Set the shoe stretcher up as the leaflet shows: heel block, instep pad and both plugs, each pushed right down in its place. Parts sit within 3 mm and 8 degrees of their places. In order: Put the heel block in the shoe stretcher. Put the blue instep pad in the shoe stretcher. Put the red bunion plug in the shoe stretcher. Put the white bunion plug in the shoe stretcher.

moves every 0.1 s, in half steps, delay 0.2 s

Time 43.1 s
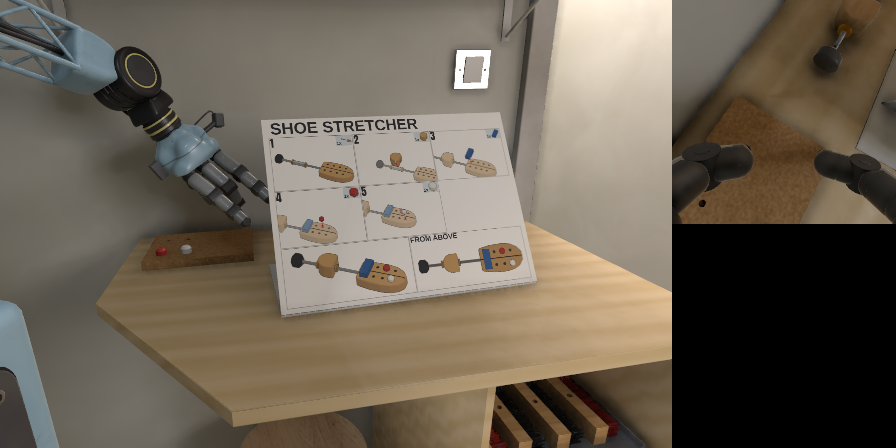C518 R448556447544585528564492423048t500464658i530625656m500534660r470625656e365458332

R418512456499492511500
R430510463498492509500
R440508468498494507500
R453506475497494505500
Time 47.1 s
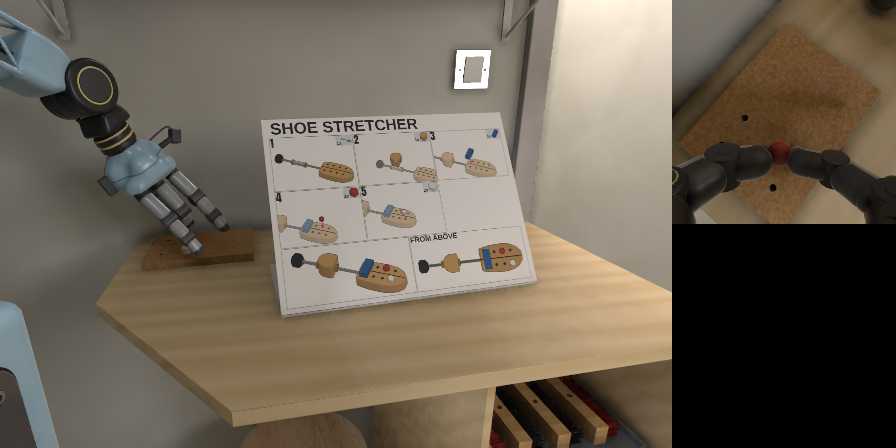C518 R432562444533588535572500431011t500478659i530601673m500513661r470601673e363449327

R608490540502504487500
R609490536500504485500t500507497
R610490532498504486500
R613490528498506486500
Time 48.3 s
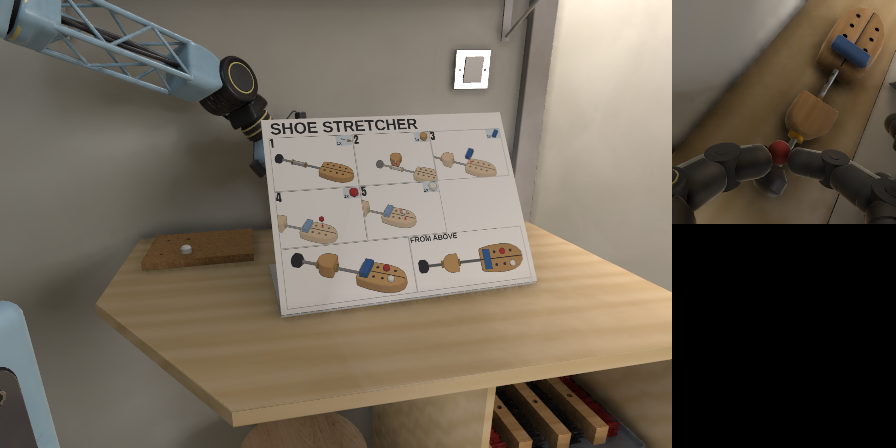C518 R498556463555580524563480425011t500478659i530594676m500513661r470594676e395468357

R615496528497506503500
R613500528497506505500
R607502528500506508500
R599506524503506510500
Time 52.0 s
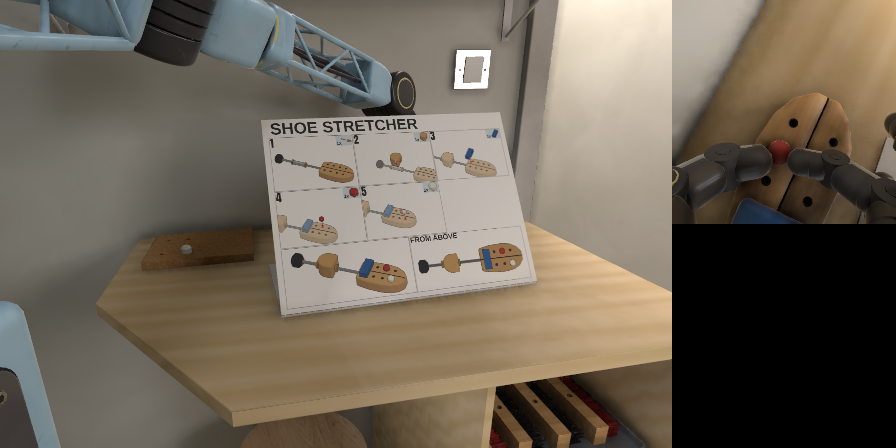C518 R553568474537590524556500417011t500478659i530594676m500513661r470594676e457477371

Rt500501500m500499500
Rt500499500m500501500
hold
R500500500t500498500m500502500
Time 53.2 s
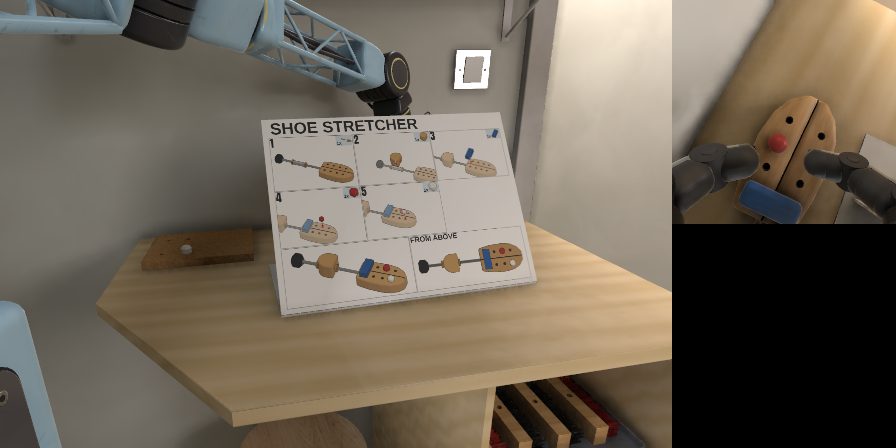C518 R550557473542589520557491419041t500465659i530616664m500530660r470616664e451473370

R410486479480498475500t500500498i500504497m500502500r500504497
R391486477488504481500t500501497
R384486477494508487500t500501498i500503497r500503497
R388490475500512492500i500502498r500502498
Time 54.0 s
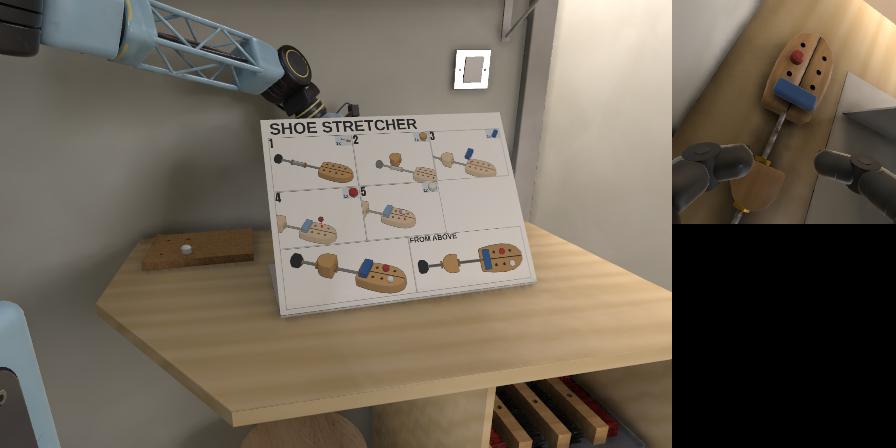C518 R513552463558581507549472418048t500463658i530623659m500534660r470623659e409475364

R387502472504518505500
R389504471506518506500
R389506471507518508500
R388508469505518511500
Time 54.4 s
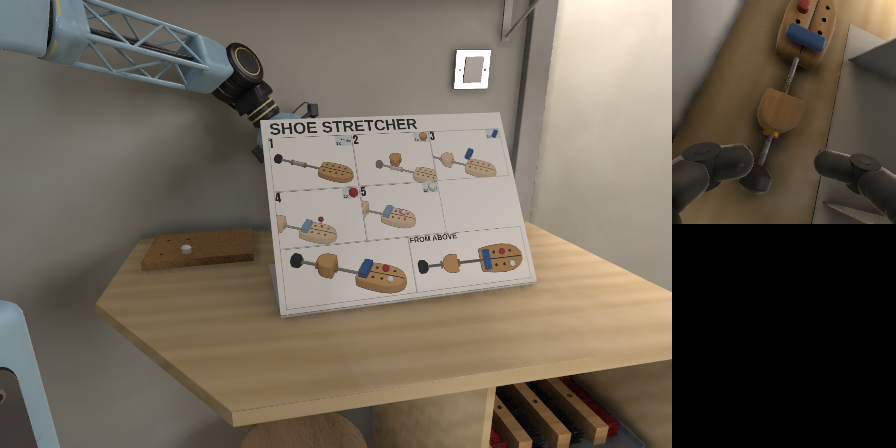C518 R493552458557582505542476412048t500463658i530623659m500534660r470623659e397475358

R390510468506520513500
R391512466506522513500
R391512466507522515500
R391514466505522517500
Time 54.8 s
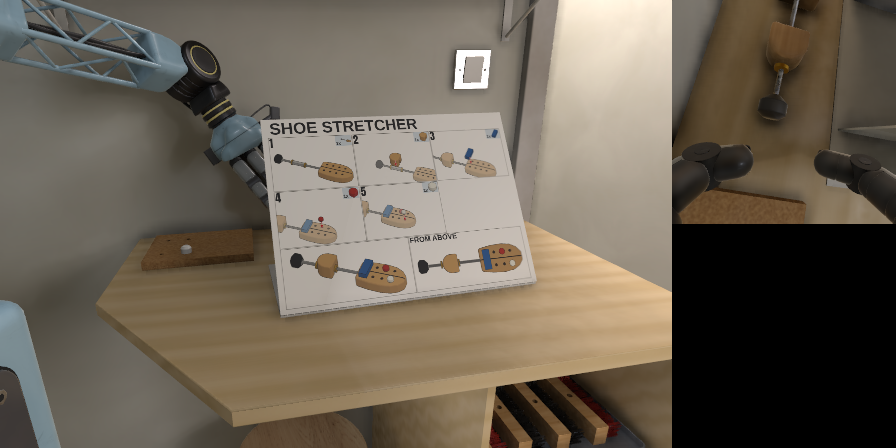C518 R472554452551586502531484406048t500463658i530623659m500534660r470623659e384473351

R393516465506522521500
R398518466505524524500
R405518468507524523500
R419516472504522522500
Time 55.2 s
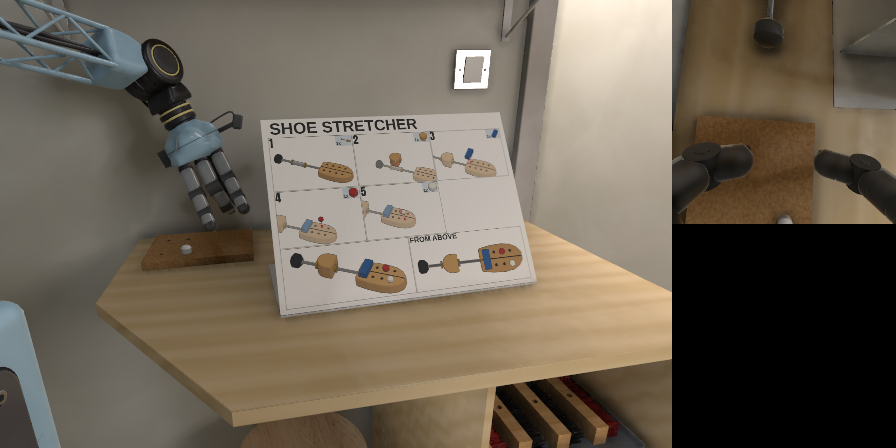C518 R447557444539592500516493402048t500463658i530623659m500534660r470623659e372469342

R428516476504518522500
R444512481504514520500
R456510484505512517500
R465508488504510513500
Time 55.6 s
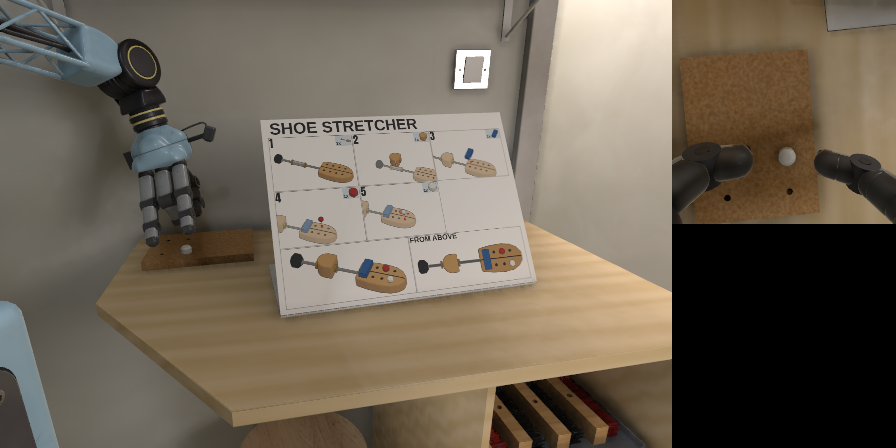C518 R432560439526597499504498400048t500463658i530623659m500534660r470623659e368464337

R474504491503508510500
hold
R496502499
hold
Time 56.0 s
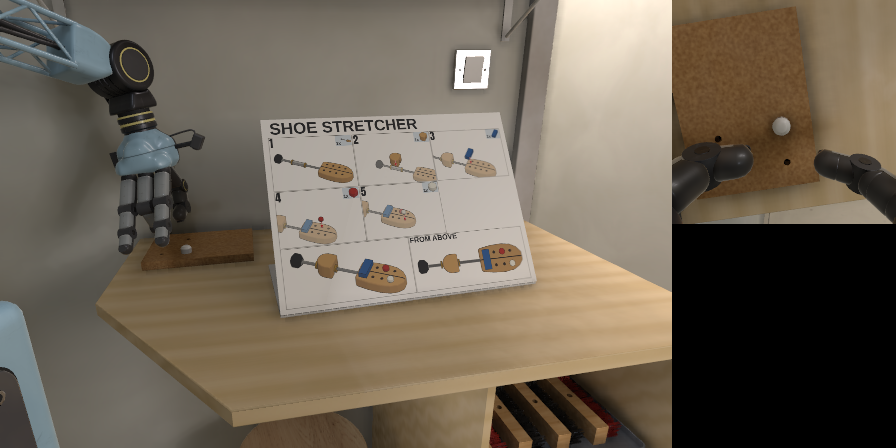C518 R427561437520598500498500400048t500463658i530623659m500534660r470623659e367462335

hold
hold
R508512500t500503500i500502498m500497500r500502498
R516524499t500506500m500493500
R521538500t500509500m500490500
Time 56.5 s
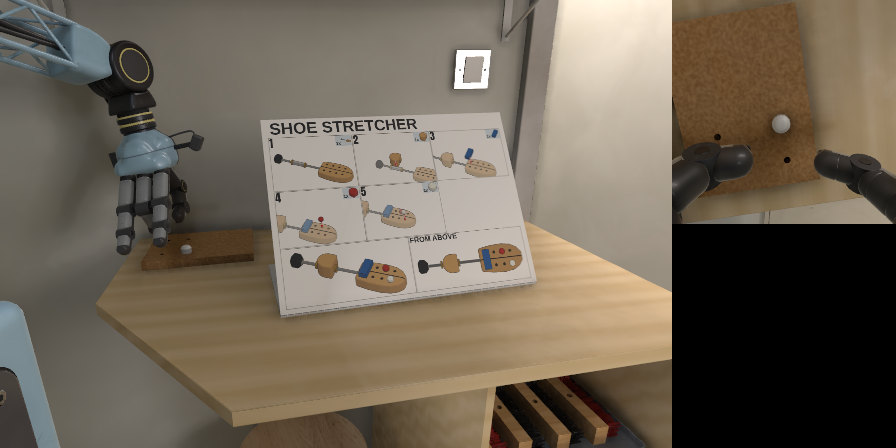C518 R427562437519598500498500400047t500464658i530623659m500534660r470622659e367462336

R519540501t500511500m500489500
R513540500t500511500m500489500
R508534500t500510500m500488500
R502526499t500508500m500495500
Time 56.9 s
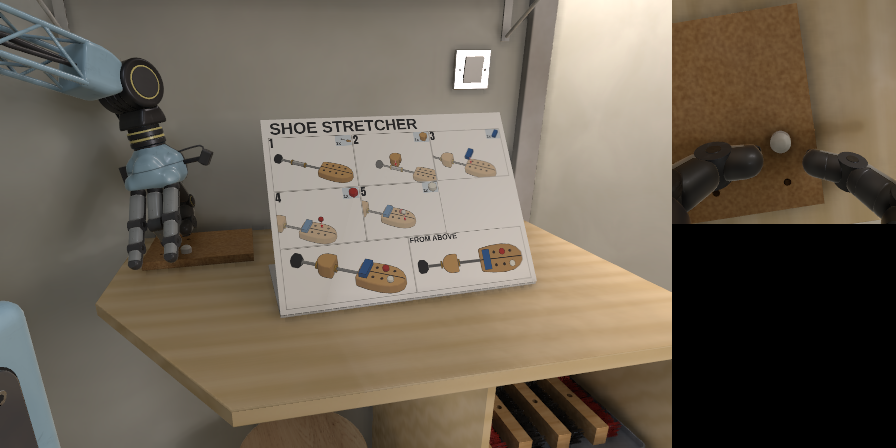C518 R430569437519598500498500400027t500473658i530622659m500523660r470622660e368465338

R500518500t500507500m500495500
R500510500t500496499i500502498m500498499
Rt500497498i500500499m500495498r500501499
Ri500499501r500499501
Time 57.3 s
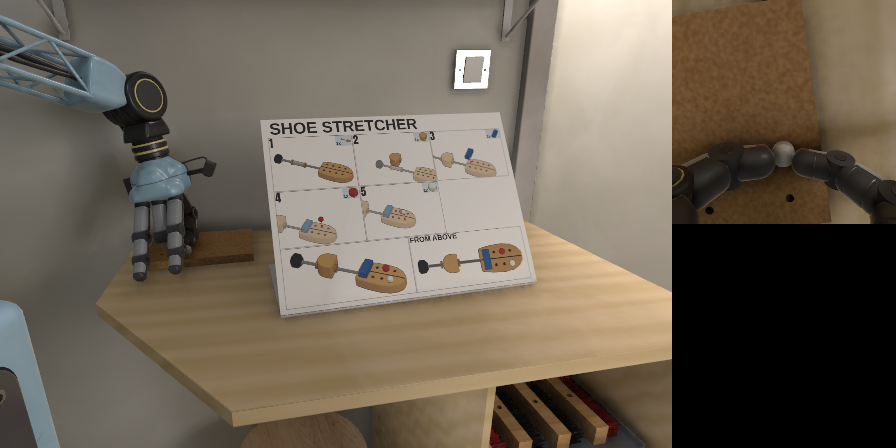C518 R431573437519598500498500400012t500481659i530622659m500516660r470622660e369468339

Rt500501499i500498501m500495499r500498502
Rt500502500r500498501
Ri500499501m500497500r500498501
Ri500495504r500498501
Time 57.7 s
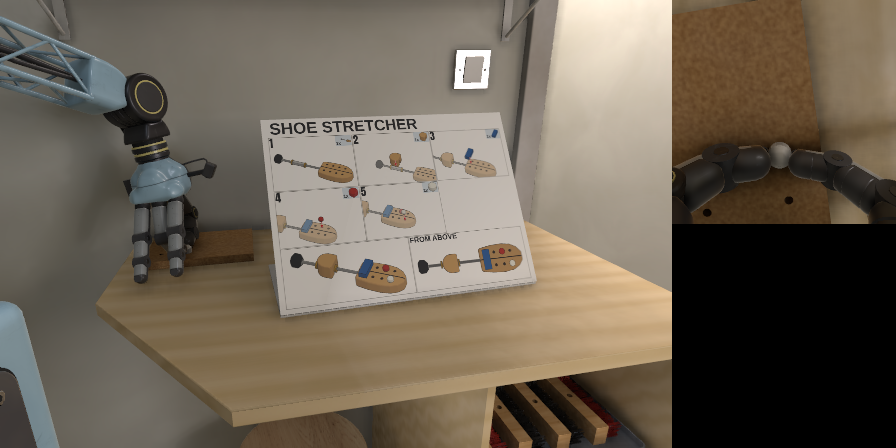C518 R431574437519598500498500400013t500477657i530618662m500514659r470619662e369468339

Rr500495504
Ri500498501r500495504
R500502500i500499500
R500494500i500499501
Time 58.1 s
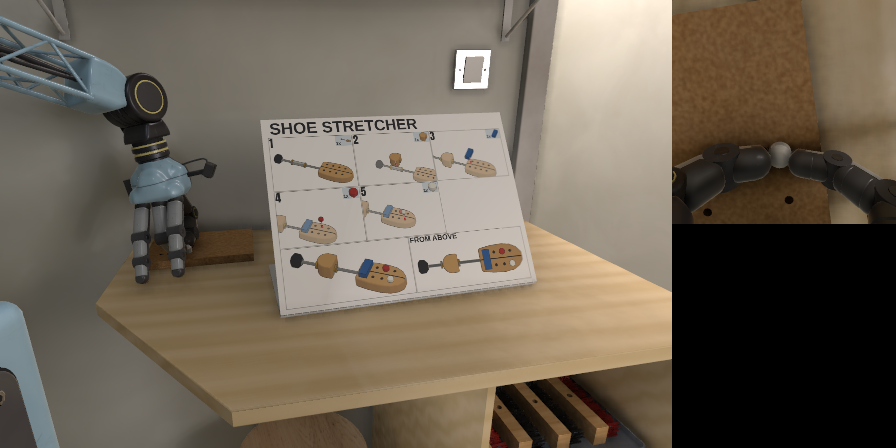C518 R431574437519598500498500400013t500478657i530614666m500514659r470614665e369468339

R500486500
R500476500t500503499i500498501m500496499
R500468500t500504499i500499500m500495499r500499501
R505466503i500499500m500494498r500498501
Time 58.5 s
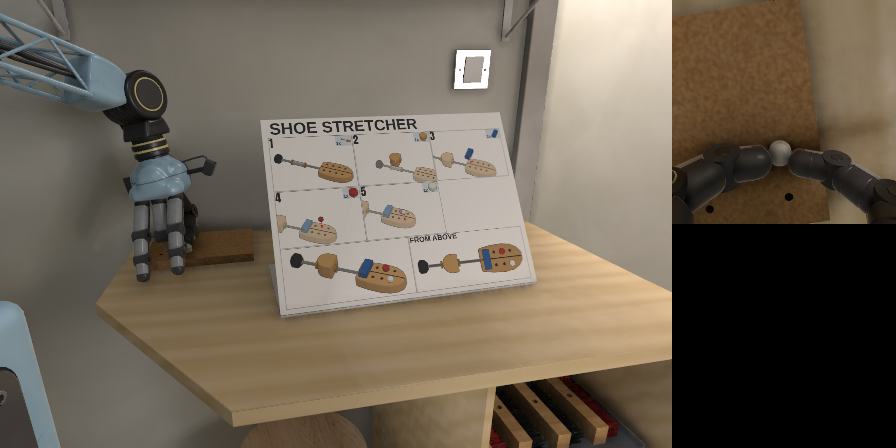C518 R431572437519598500498500400012t500478657i530614666m500513659r470613666e369467339

R514468504497498497500t500505498i500496502m500493497
R533472513496492493500t500506498i500494504m500492496r500497502
R550476520494486487500i500494504m500491495r500495503
R571484529493482483500t500507497i500494504m500490495r500494504
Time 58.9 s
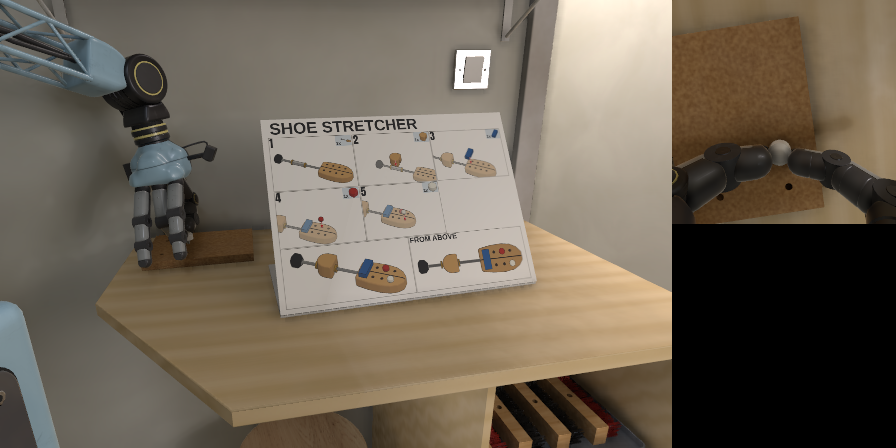C518 R432566437521598499499499400012t500478658i530610668m500513660r470611668e369464338

R585490533492478481500t500508496i500494503m500489494r500494503
R597492537492474481500i500494503m500488494r500494503
R604488540492474481500i500494503r500494503
R606486541493474485500i500495503r500493503
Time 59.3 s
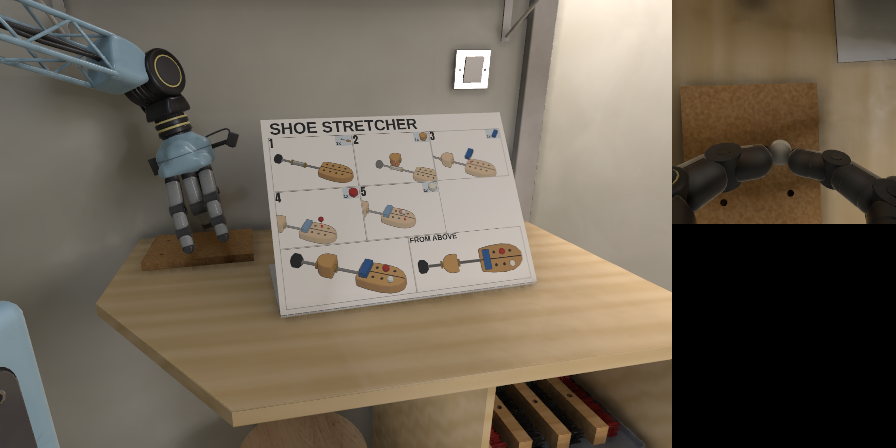C518 R450562445533594498515493401011t500479658i530602673m500513660r470603672e377468345

R606486541494476487500
R608482540495476489500t500507496i500497502m500489494r500496502
R610482538495476489500i500497501r500498501
R610482538495476491500t500507497r500498501
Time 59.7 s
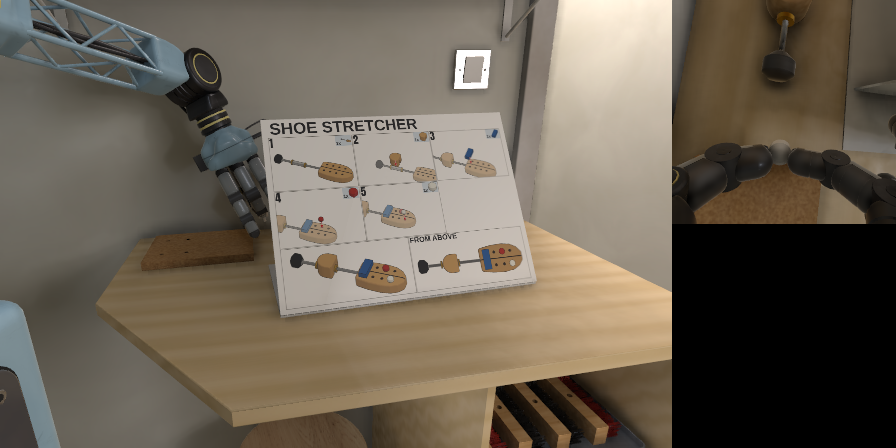C518 R471559453542591499531485406011t500479658i530597676m500513661r470596675e389471354

R609486536495476491500
R611486535494478494500
R610490533494478494500t500506497m500490495
R614492530494476495500
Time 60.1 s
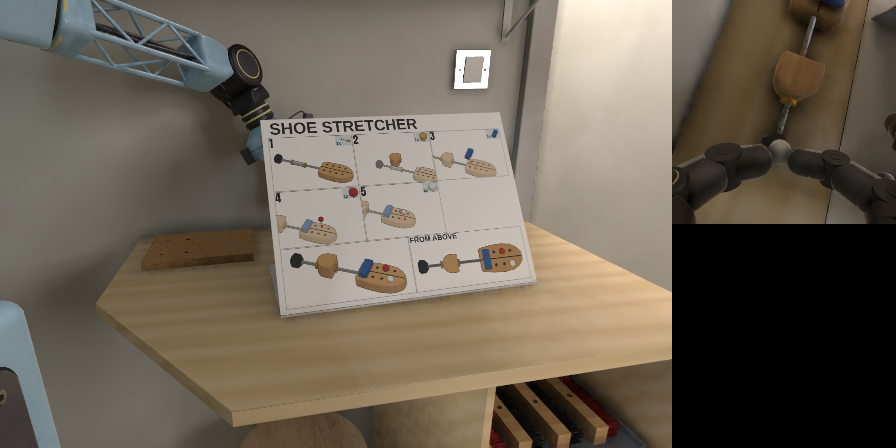C518 R490557460546589502543479412011t500479659i530594676m500513660r470595676e399472359

R613498527493476496500
R614500524491476498500m500491495
R615508522492474500500
R618512517494472506500
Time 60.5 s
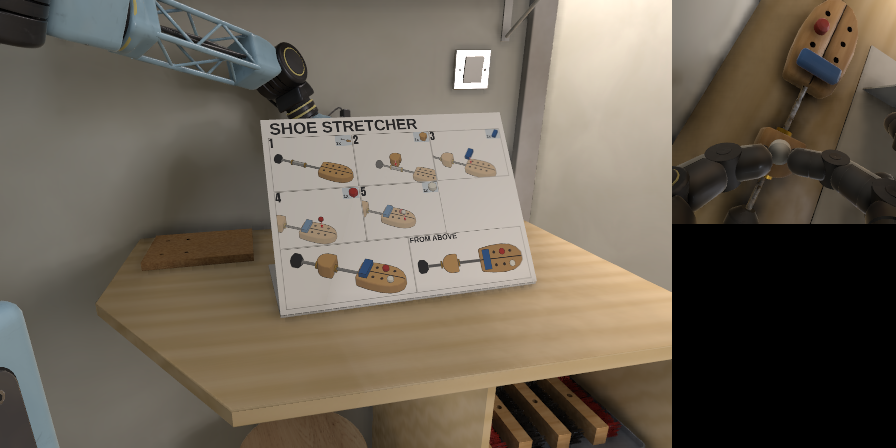C518 R515555467548587504557472423011t500478659i530594676m500513661r470595676e422474367

R616514509493470511500
R611518502494468516500
R601520497496468520500
R586518493498470521500
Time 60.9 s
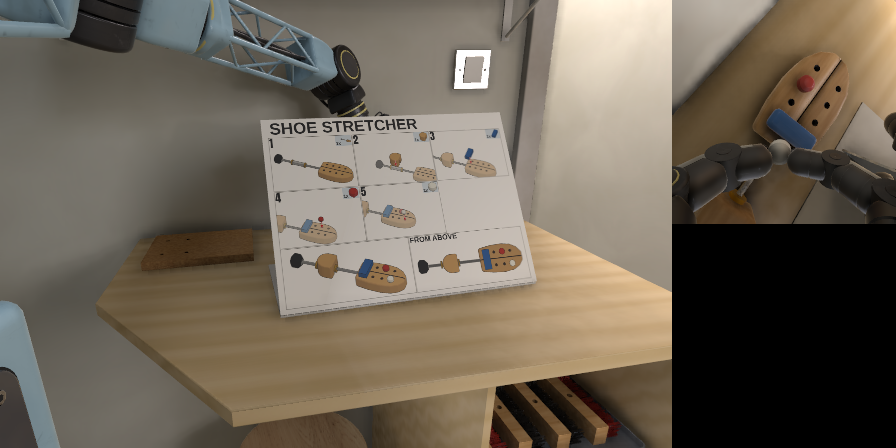C518 R536558469543590507571471436011t500478659i530594676m500513661r470595676e439474370

R570514491499474523500
R555512490501476523500
R547508490503478522500
R537506491504482520500
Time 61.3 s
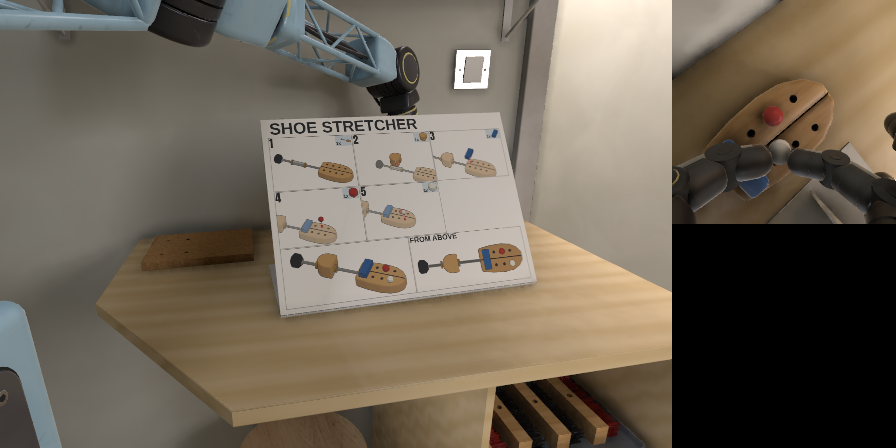C518 R553562468526596512587482454011t500478659i530594676m500513661r470595676e466472369

R533504490503484518500
R527504492505488515500
R521502494504490513500
R515500495503492511500
